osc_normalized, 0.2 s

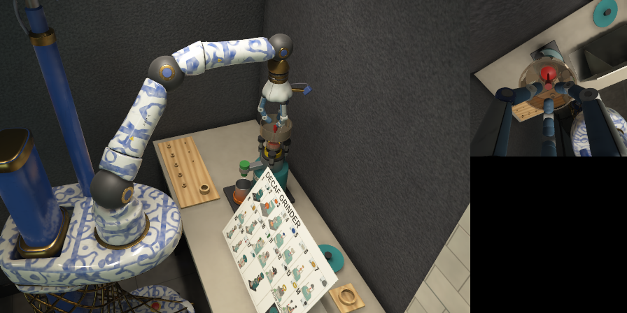R 539 267 1152, 4 -1 -100, -66 -75 -2, 24, tips 0 -20 147, 17 10 147, -18 10 147. Base. Camera 323 -790 1957, 6 74 -67, 100 -6 2

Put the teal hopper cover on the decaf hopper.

[0.028, -0.048, 0.105, 0.000, 0.000, -0.007, 0.53, 0.000, -0.037, 0.000, 0.030, 0.022, 0.000, -0.029, 0.022, 0.000, 0.000, 0.000, 0.000]
